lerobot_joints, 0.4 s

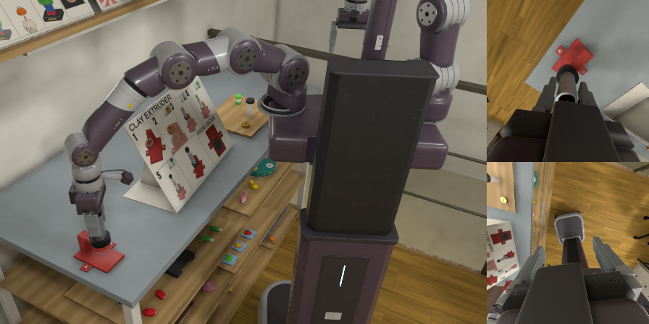R joints -30 8 6 112 0 55 30, 347 -23 391, 0 0 -100, 0 -100 0, 94. L joints 123 63 16 52 0 48 -26, -227 637 126, 0 0 -100, 99 11 0, 44. Torso joints 816. Base. Camera -1042 259 909, 82 2 -57, 5 -100 3
{"right_j1.pos": -29.6, "right_j2.pos": 7.7, "right_j3.pos": 5.6, "right_j4.pos": 112.2, "right_j5.pos": 0.0, "right_j6.pos": 54.5, "right_j7.pos": 29.6, "right_grip.pos": 100, "left_j1.pos": 122.6, "left_j2.pos": 63.4, "left_j3.pos": 16.2, "left_j4.pos": 52.3, "left_j5.pos": -0.2, "left_j6.pos": 47.8, "left_j7.pos": -25.9, "left_grip.pos": 47, "t1.pos": 816.1, "forward.pos": 0.0, "left.pos": 0.0, "turn_left.pos": 0.0}

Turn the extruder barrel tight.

{"right_j1.pos": -29.6, "right_j2.pos": 7.7, "right_j3.pos": 5.6, "right_j4.pos": 112.2, "right_j5.pos": 0.0, "right_j6.pos": 54.5, "right_j7.pos": 29.6, "right_grip.pos": 100, "left_j1.pos": 122.7, "left_j2.pos": 63.2, "left_j3.pos": 16.4, "left_j4.pos": 52.4, "left_j5.pos": 0.0, "left_j6.pos": 47.5, "left_j7.pos": 21.6, "left_grip.pos": 47, "t1.pos": 816.1, "forward.pos": 0.0, "left.pos": 0.1, "turn_left.pos": 0.0}
